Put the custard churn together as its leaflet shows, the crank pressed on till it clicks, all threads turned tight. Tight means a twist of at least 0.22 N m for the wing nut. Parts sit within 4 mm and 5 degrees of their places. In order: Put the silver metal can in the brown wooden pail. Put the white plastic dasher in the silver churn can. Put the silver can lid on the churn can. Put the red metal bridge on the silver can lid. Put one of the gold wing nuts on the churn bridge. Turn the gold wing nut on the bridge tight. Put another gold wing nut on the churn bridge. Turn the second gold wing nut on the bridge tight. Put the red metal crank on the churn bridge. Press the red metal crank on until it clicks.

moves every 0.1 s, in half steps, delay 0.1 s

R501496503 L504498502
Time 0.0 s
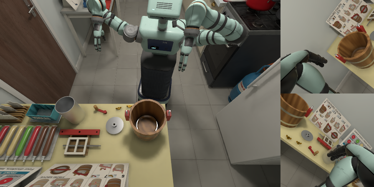C557 R440629424500600500480500402081t513490603i518589604m503590605e417615510 L547613369500600500520500598081t513510603i518411604m503410605e618601404

R503490504e505486503 L503490504e500492504
R503476506e519460520 L502474508e503470515
R504460509497500501500e524434527 L503458511497500501500e504450525
R504448509e521424523 L506446510e503442524
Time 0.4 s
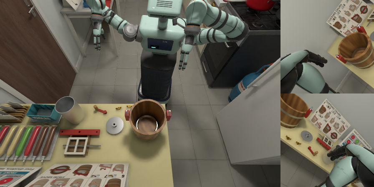C557 R439625424500600500480500402081t513490603i518589604m503590605e419611512 L547610370500600500520500598081t513510603i518411604m503410605e618598406

R502442508e517422514 L503442506e498442524
R502448501e511432506 L502450501e497446519
R501458498e505442503 L501458498e497454514
R499462497e503448504 L499464497e499458511
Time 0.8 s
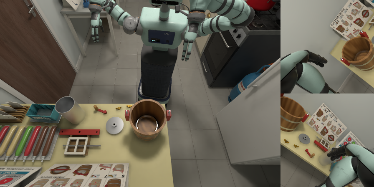C557 R440614426500600499480499402081t513490603i518589604m503590605e424594516 L547598371500600499520501598081t513510603i518411604m503410605e618585412

R501460498e503446504 L501462498e498458512
R504460502e503446504 L504460502e499458511
R504462502e502448501 L504462502e497458510
R500464500e503448499 L501466498e495460509
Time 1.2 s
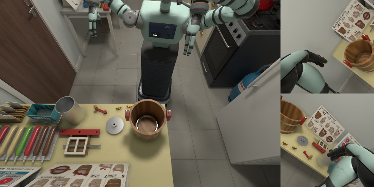C557 R440605425500600499480499402081t513490603i518589604m503590605e425582517 L547590370500600499520501598081t513510603i518411604m503410605e618575415

R499472497500500500500e503448499 L500474496e497464505
R500486496e501460498 L500488496502500501500e499478502
R501496498500500500500 L501498498
R502498501 L503500499
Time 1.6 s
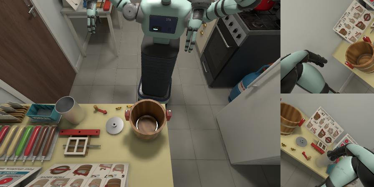C557 R439601424500600500480500402081t513490603i518589604m503590605e426571518 L547586370500600500520500598081t513510603i518411604m503410605e618567417

R504496502500500500500
hold
hold
Rt500506501i500494501m500494500 L508490507
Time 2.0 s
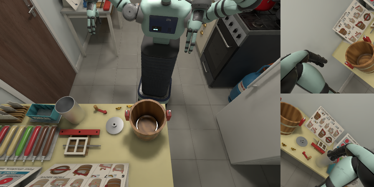C557 R440602424500600500480500402081t513490603i518589604m503590605e426571518 L547586369500600500520500598081t513510603i518411604m503410605e618567416

Rt500511501i500489501m500488500 L515482506
Rt500511501i500488501m500488500 L533492507500502500500
Rt500512500i500489500m500488500 L557514509500504500500
Rt500511500i500489500m500488500 L581538510500506500500
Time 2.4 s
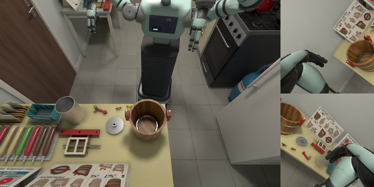C557 R439602424500600500480500402065t513500605i518577606m503578605e426571518 L551586370500600500521500598081t513510603i518411604m503410605e621567417

Rt500512500i500489500m500488500 L601552512500506500500
Rt500512500i500489500m500488500e487514491 L582542513500504500500
Rt500511500i500490500m500490500e466536479 L536516509
Rt500505499i500496499m500498499e455548470 L505500503
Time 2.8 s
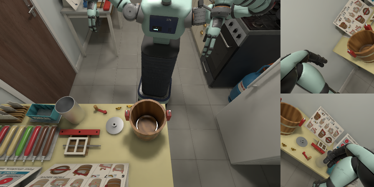C557 R440601424500600500480500402037t513514605i518564606m503564605e425572517 L569595372499600499525501597081t513510603i518411604m503410605e639576423

Rt502519495i500487497m500493498e453554465
Rt500502500i500498500m500498500e459552462
Rt501508499i500493499m500496500e469544465
R502494501t499494502i500504501m500501501e473542462 L525510505500502500500
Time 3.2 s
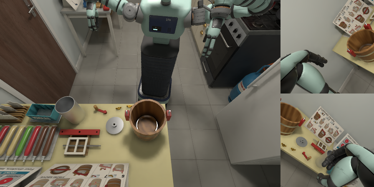C557 R439601424500600500480500402019t513525603i518555605m503558605e415583510 L568595372500600500525500597081t513510603i518411604m503410605e639576423

R498488495e471550445 L569538511500506500500
R488494480497504501500e473554437 L601560515500510500500
R475516459496506503500 L610566515500510500500
R464542441495508502500 L608566516502510501500
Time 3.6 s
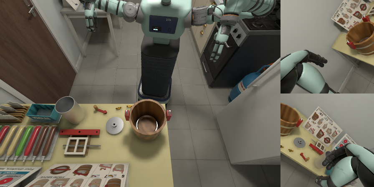C557 R437601420500600498478498402025t513521604i518558605m503559605e410593500 L584605374500600499530501595081t513510603i518411604m503410605e650582430

R455558428492512502500 L603564516500508500500
R449566419488514505500 L593560514501506498500
R448570416488514505500e494574444 L576556512501506498500e519510536
R448572416488516505500e499576444 L554548509
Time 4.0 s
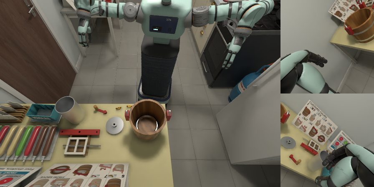C557 R427614403498600493470492405026t513520604i518558605m503559605e407605490 L605620376500600500535500594081t513510603i518411604m503410605e664590449

R448572416485518506500e505576446 L531538506499502502500
R449570419484518507500 L514524503
R450570420486518508500 L505510503
R451570418486518508500
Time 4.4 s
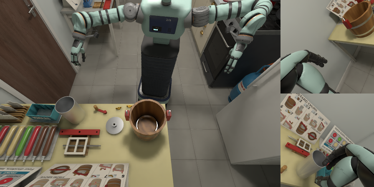C557 R415630384494599485458483411026t513520604i518558605m503559605e407621478 L611628377500600499537501593081t513510603i518411604m503410605e666593456

R451572418486516508500
R452572421486514508500
R453570424488514509500
R456564430489512508500
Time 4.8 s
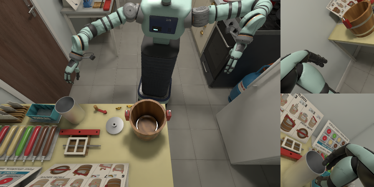C557 R405646366487597478449474418026t513520604i518558605m503559605e413633466 L611628377500600499537501593081t513510603i518411604m503410605e666593457

R465556444492508507500
R474548460494506506500
R486536481495504504500
R494524494
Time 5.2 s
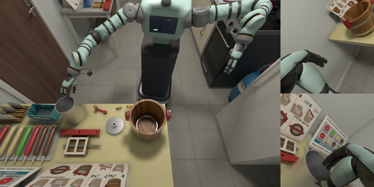C557 R398658354483595475445470422026t513520604i518558605m503559605e419639457 L611628377500600499537501593081t513510603i518411604m503410605e666593457

hold
hold
R499498502
R499498502
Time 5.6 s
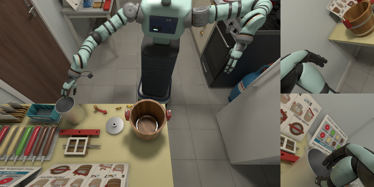C557 R397661354482595474445468423026t513520604i518558605m503559605e420640457 L611628377500600499537501593081t513510603i518411604m503410605e666593457

hold
hold
R500492504 L500494504
hold
hold
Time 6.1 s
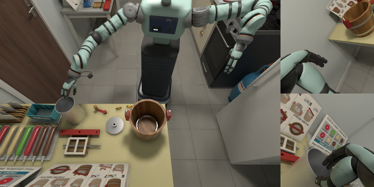C557 R397661354482595474445468423026t513520604i518558605m503559605e420640457 L611627377500600499537501593081t513510603i518411604m503410605e666593457

hold
R497512501500502500500
R496530498
R498540499
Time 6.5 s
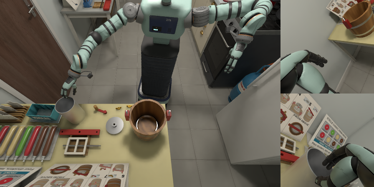C557 R397662354481595474445468423026t513520604i518558605m503559605e420641457 L611627377500600499537501593081t513510603i518411604m503410605e666593457

R500542500t500503500i500498500m500497500
R499534502t500506500i500496500m500495500
R501522503m500495500
R501510503498500499500t500505500i500496500m500495500
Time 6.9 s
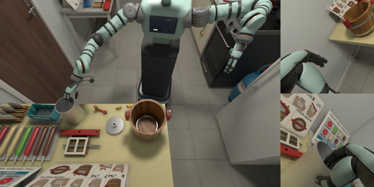C557 R396671353481595474445468423021t513523604i518557605m503557605e422644457 L611627377500600500537501593081t513510603i518411604m503410605e666593457

R501502503t500504500i500496500m500495500
Rt500504500i500496500m500495500
Rt500504500i500496500m500495500
Rt500504500i500496500m500495500
